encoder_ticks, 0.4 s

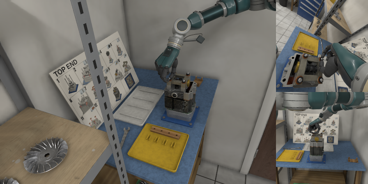R joints 91 59 -107 93 122 -46 -55, 538 -185 1000, 0 4 -100, 32 95 4, 3, tips 16 33 107, 20 58 108, 7 44 66, -10 40 59, -21 40 54. Torso joints 784. Base. Camera 307 493 1443, 41 -72 -57, -90 -43 -10
3086,2721,826,3107,3441,1522,1427,3,16,33,107,20,58,108,7,44,66,-10,40,59,-21,40,54,784,0,0,2048

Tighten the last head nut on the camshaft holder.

3236,2739,622,3241,3147,1734,1959,0,19,42,102,21,49,103,7,44,63,-10,41,57,-21,41,52,785,0,0,2048
